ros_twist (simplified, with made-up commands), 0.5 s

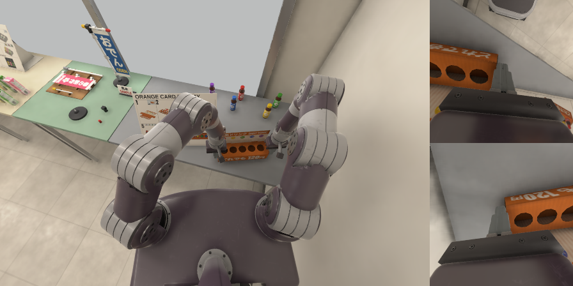R 404 -314 65, 1 -1 -100, -5 100 -1, 0. L 392 -23 66, 0 0 -100, -4 100 0, 0. Base. Camera 10 -4 864, 50 -2 -87, -4 -100 0

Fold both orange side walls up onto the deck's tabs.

right_twist: {linear: {x: 0.001, y: 0.006, z: 0.000}, angular: {x: 0.01, y: 0.00, z: 0.00}}
right_gripper: {position: 0.000}
left_twist: {linear: {x: 0.000, y: -0.007, z: 0.000}, angular: {x: -0.01, y: -0.01, z: 0.00}}
left_gripper: {position: 0.005}
cmd_vel: {linear: {x: 0.000, y: 0.000}, angular: {z: 0.000}}
